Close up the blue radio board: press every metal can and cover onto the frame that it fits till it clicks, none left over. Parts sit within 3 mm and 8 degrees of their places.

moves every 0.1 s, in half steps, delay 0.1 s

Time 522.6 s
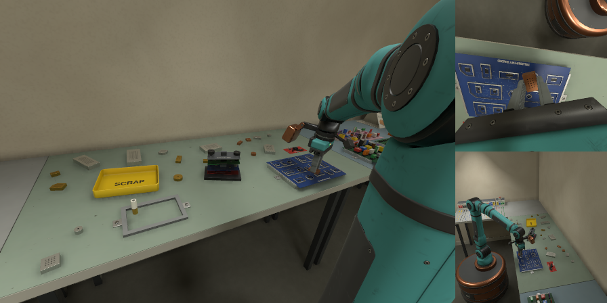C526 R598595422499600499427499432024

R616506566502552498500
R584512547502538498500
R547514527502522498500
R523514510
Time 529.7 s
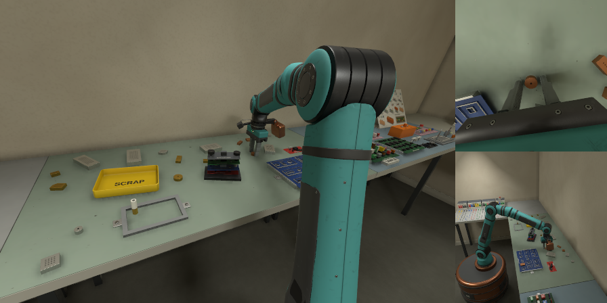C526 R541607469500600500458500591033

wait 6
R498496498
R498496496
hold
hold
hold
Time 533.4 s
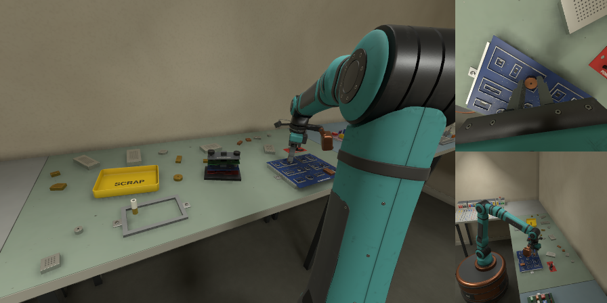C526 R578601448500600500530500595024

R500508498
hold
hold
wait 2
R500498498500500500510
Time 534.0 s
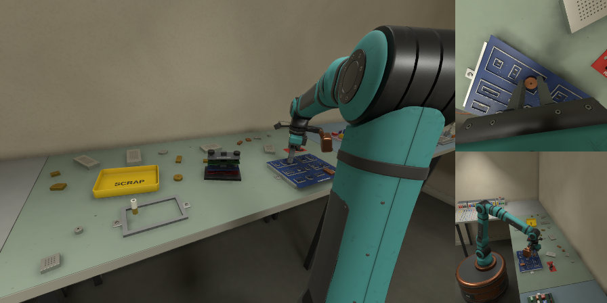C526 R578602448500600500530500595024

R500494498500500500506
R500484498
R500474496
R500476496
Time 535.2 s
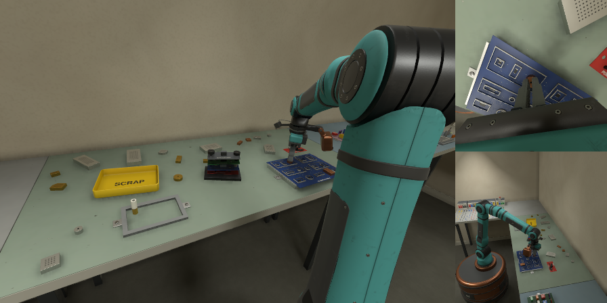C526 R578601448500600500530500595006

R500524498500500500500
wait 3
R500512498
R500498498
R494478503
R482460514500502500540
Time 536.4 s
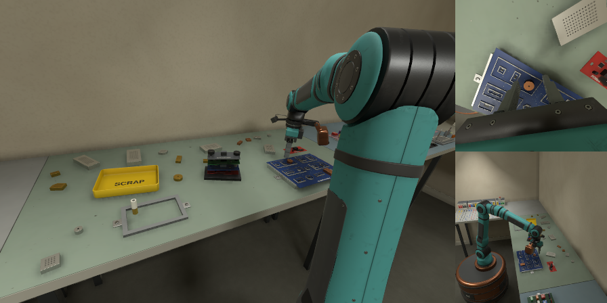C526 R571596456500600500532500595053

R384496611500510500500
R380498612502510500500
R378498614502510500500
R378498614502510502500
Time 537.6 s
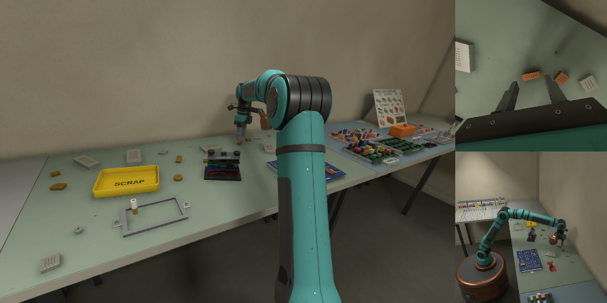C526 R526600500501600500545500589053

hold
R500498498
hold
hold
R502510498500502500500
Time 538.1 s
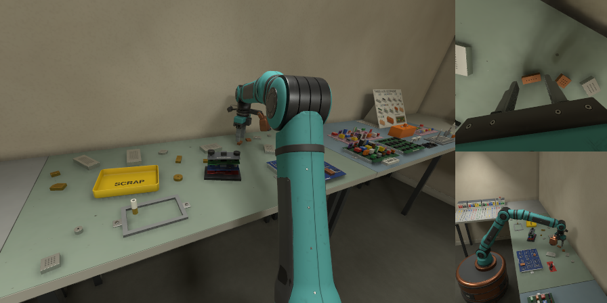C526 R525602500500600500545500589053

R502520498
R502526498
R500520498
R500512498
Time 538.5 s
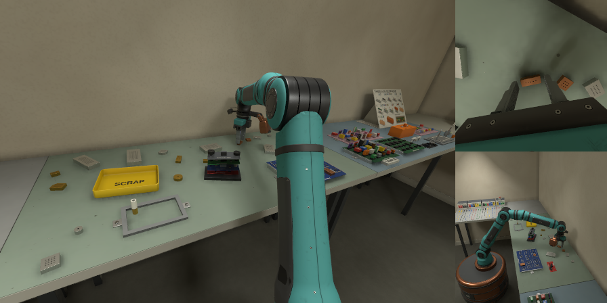C526 R526606500500600500546500589053

hold
hold
R500496498500500500460
R500496498500500500460
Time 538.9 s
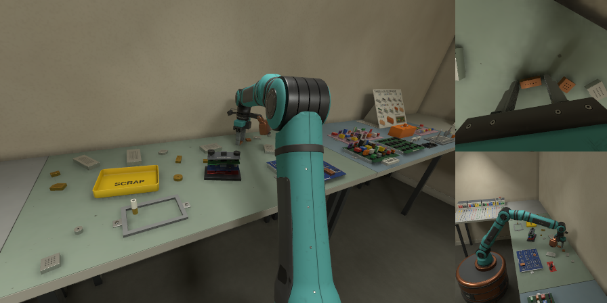C526 R526607500500600500546500589051

R500496498500500500460
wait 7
R500486496
R500472496
R505448488500502500500
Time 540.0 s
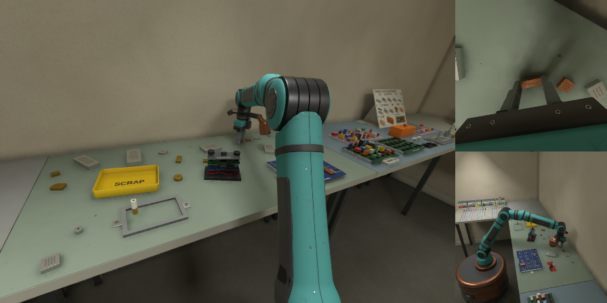C526 R526607500500600500546500589040

R512432477500504500500
R532436445500512500500
R553452413500520500500
R573472383500528500500
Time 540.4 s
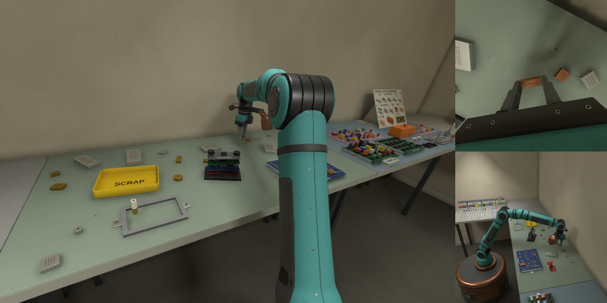C526 R528598497500600499548500588040

R584486366500532500500
R589494358500534500500
R592496355500534500500
R592498353500534500500
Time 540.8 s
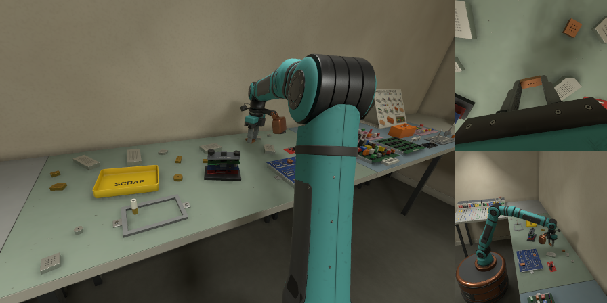C526 R540595477500600500562500579040

R592496351498534498500
R592496353498536498500
R592496353498536498500
R589498356500534500500
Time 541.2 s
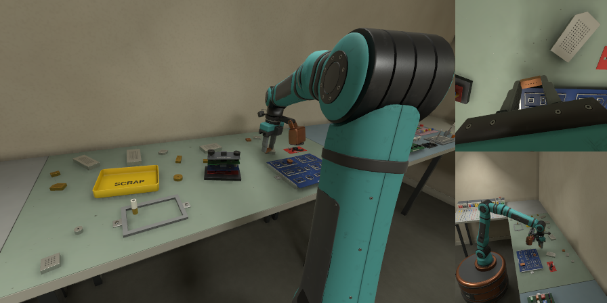C526 R557595451500600500578500563040

R585498364500532500500
R568502388498526500500
R551508419498518498500
R529514453498510498500
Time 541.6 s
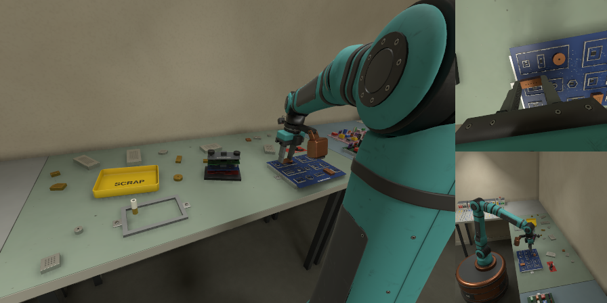C526 R569595432499600501587500550040

R514516477
hold
hold
hold
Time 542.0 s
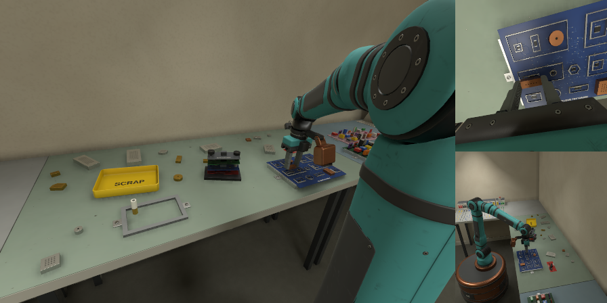C526 R572598426500600500589500546040

hold
R498506498
R500512496500502500500
R500518496
R500518496
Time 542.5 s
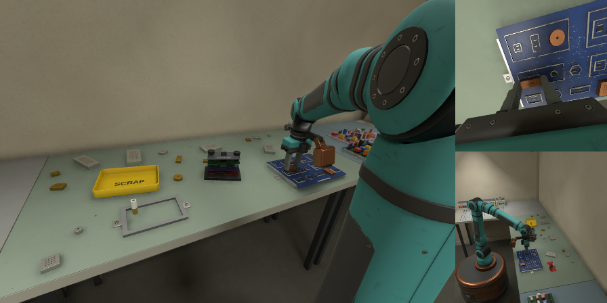C526 R572599426500600500589500546040

R500518498
R500518498
R500522498
R500524498
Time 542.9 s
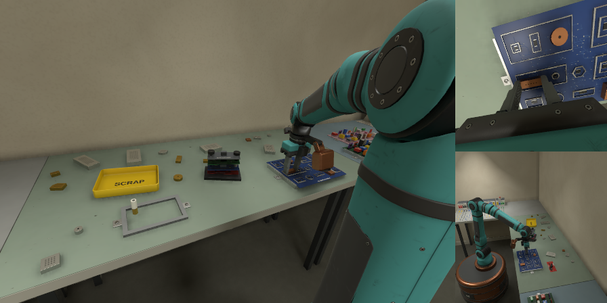C526 R572603426500600500589500546040

R500524498
R500522498
R500512498
R498502498
R498500498
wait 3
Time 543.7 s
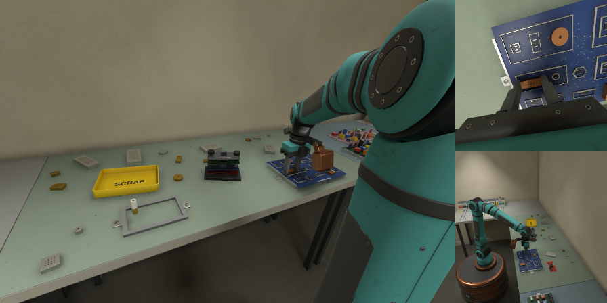C526 R572603426500600500589500546040

R500496498
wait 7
R500498498500500500510
R500498498500500500506
hold
hold
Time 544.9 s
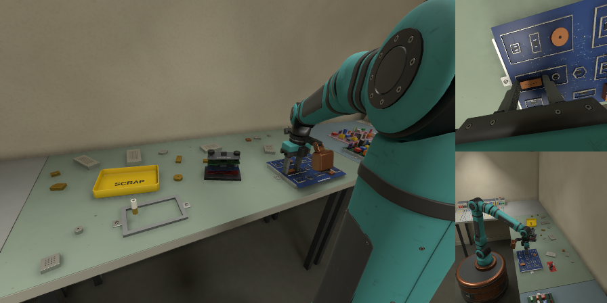C526 R572603426500600500589500546046

R498494496
R498486498
R496474498500498500500
R492462501500492500500
R477456508500482500500
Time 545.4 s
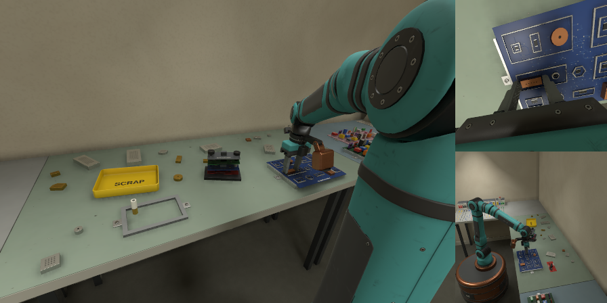C526 R572601426500600500589500546046

R448464519500458500500
R415480529500432500500
R387490541500410500500
R370496547500398502500
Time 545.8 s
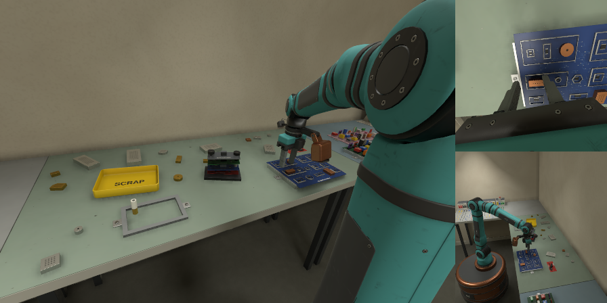C526 R565596429500600500578500562046

R362498550500390502500
R360498552502388502500
R358498552502386502500
R358498552502386502500
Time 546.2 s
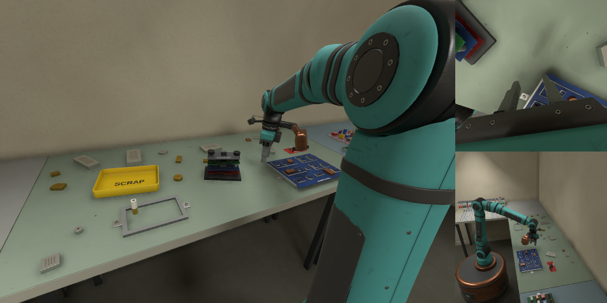C526 R544596437501600499530501595046

R358498552502386502500
R358498552502388502500
R360496552502390502500
R368500549500394502500
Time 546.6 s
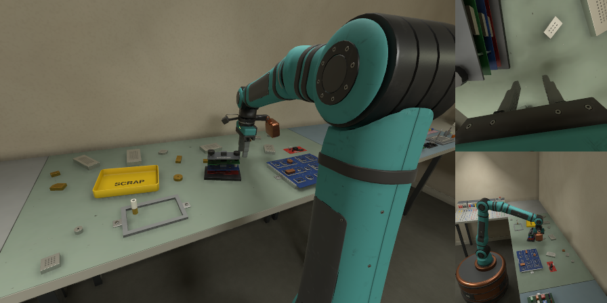C526 R519596447500600499460501592046

R389512541500412502500
R416524530500434502500
R450532517502460502500
R475532507
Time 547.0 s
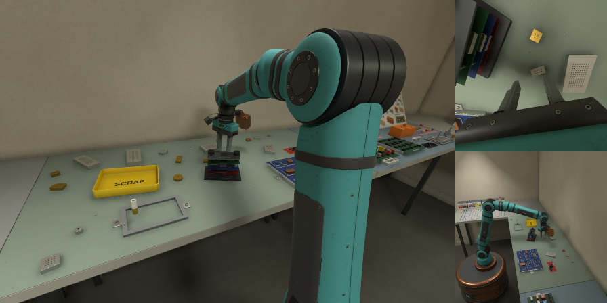C526 R501598454500600499422501563046

hold
R498510500
R500502498
R500500498500500500500
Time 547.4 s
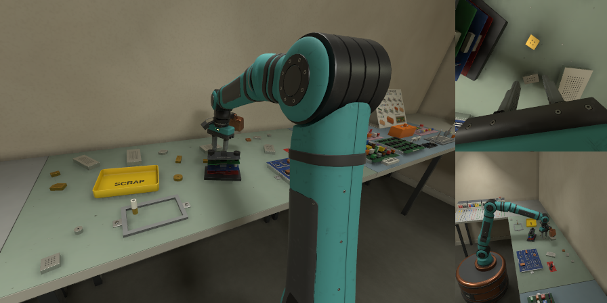C526 R499602455500600500419500558046

hold
hold
R500504498
R502516498
R502524498
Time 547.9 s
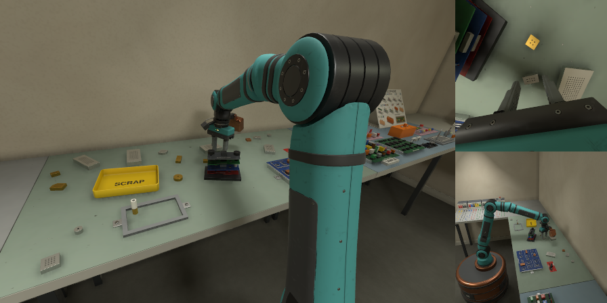C526 R499602455500600500419500558046

R500522498
R500514498
R500506498
hold
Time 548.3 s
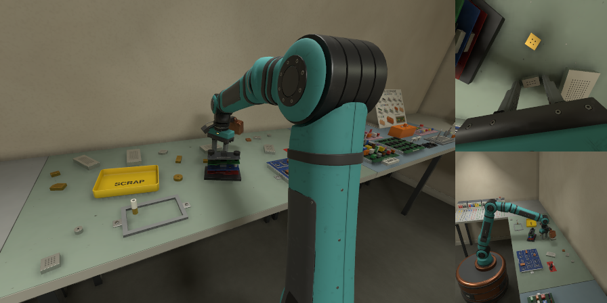C526 R500606455500600500419500558046

R500498498500500500460
R500498498500500500460
R500498498500500500464
hold
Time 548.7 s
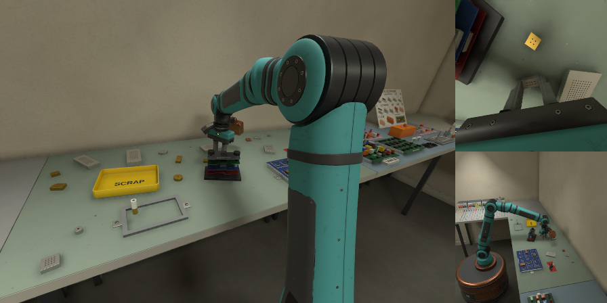C526 R500607455500600499419500558032

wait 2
R498486498
R500474498
R508448497502502500500
R525432495502504500500
R560434488500512500500
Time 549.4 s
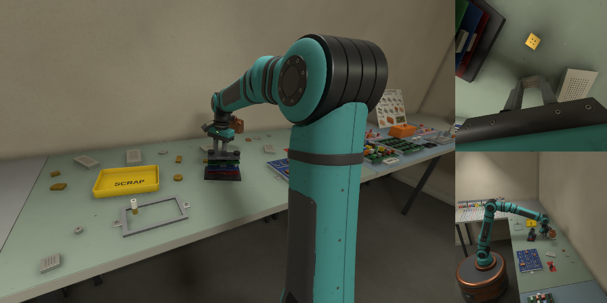C526 R500604455500600499419500559032

R594452482500518500500
R629474479500524500500
R649488475500528498500
R660494472500530498500
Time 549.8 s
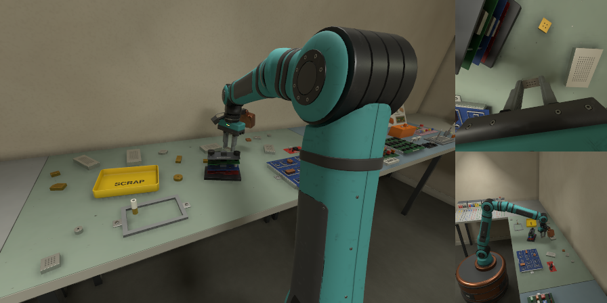C526 R516595453499600500425499567032

R664496473500532498500
R666496473500532498500
R666498473500532498500
R662498473500530498500
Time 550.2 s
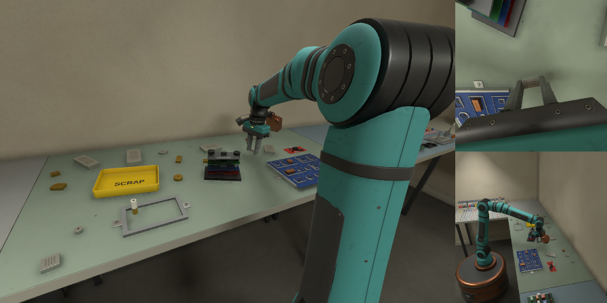C526 R542595449499600500438500579032

R652498474500528498500
R623504479500524498500
R590510485500518498500
R551514491
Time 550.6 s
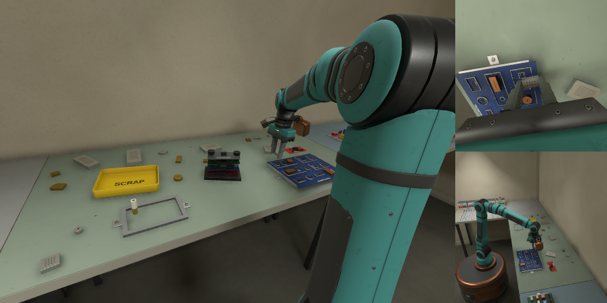C526 R565595445499600500451500587032

R525514495
hold
R502504496
hold
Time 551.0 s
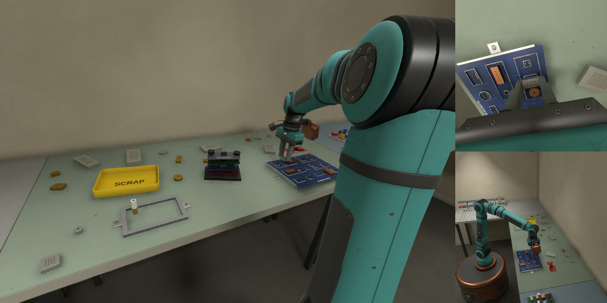C526 R570598444500600500454500589032

hold
hold
R500504498
R502512498
R502516498
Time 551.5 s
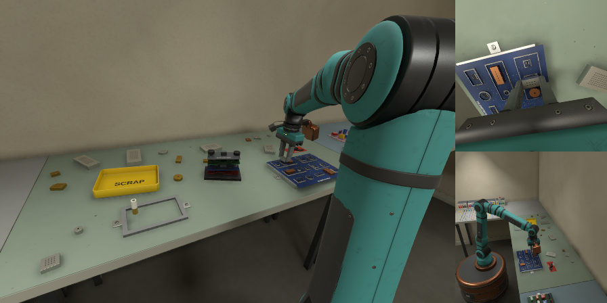C526 R570598444500600500454500589032

R500518498
R500518498
R500518498
R500522498
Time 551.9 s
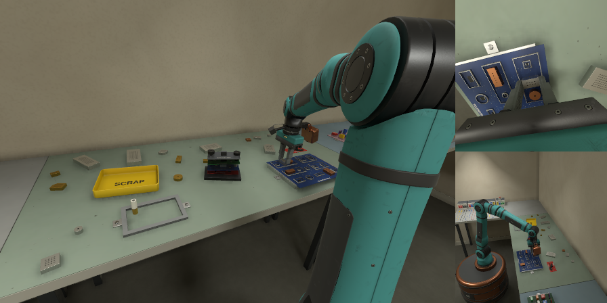C526 R570601444500600500454500589032

R500524498
R500524498
hold
R500512498
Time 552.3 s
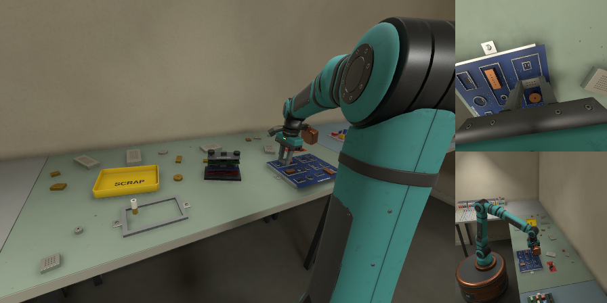C526 R570603444500600500454500589032

R500502498
R500500498
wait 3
R500496498
hold
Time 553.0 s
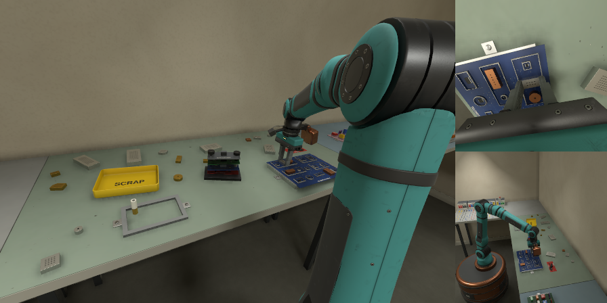C526 R570603444500600500454500589032

hold
hold
R500496498500500500510
R500496498500500500506
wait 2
R498494496
R500484498
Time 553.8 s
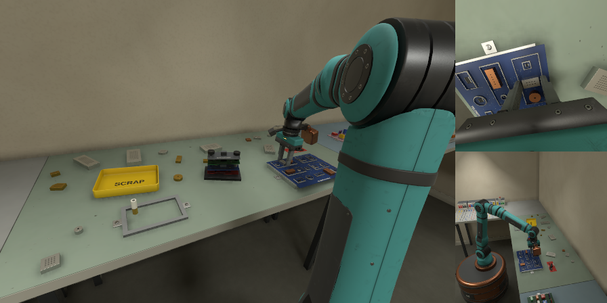C526 R570603444500600500454500589038

R498472500
R495460510
R485458529500502500500
R469470563500504500500
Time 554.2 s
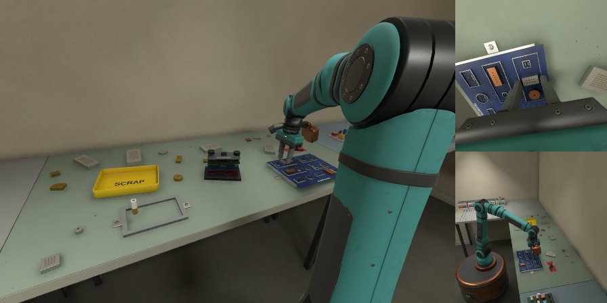C526 R570598445500600500454500589038

R454482598500508500500
R439492626500510500500
R431496644500510500500
R426498649500510500500
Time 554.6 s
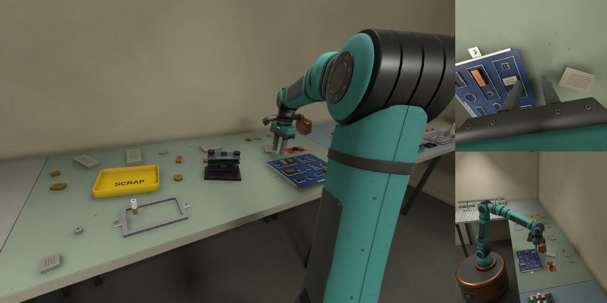C526 R564596458500600500457500590038

R426498653502510500500
R426498651502512500500
R426498651502512500500
R428498649500512500500
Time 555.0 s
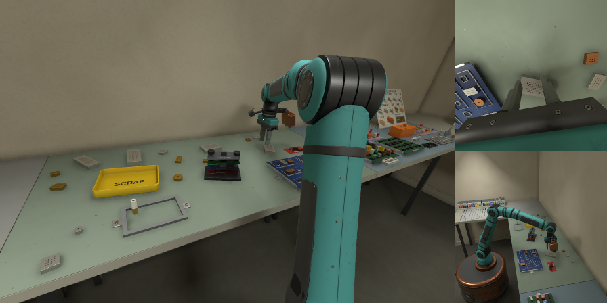C526 R552596483500600500462501593038

R433504640502510500500
R444516615502508502500
R459526580502506502500
R477532544
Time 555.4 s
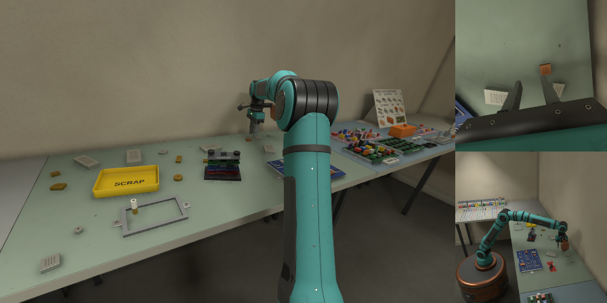C526 R540597508500600499468501595038

R490528519
R495518506
hold
hold
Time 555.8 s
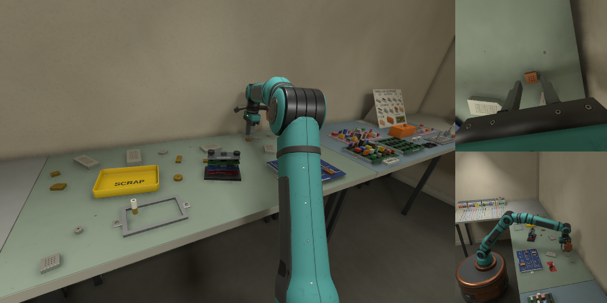C526 R538602512500600500469500595038

hold
hold
R500508496
R500518496
R500524496
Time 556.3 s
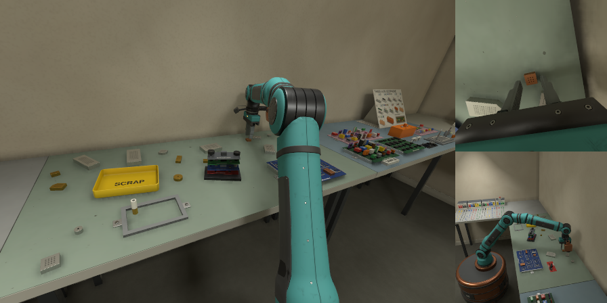C526 R538603512500600500469500595038

R500520498
hold
hold
hold
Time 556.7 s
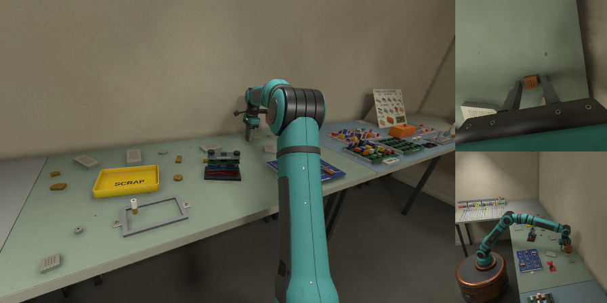C526 R538606512500600500469500595038

R500498498500500500462
hold
hold
hold
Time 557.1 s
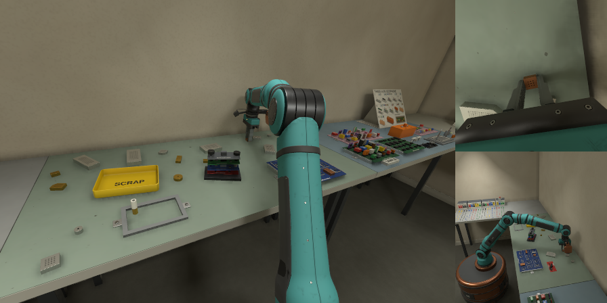C526 R538607512500600500469500595024

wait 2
R500486498
R500472496
R507448489
R519432476
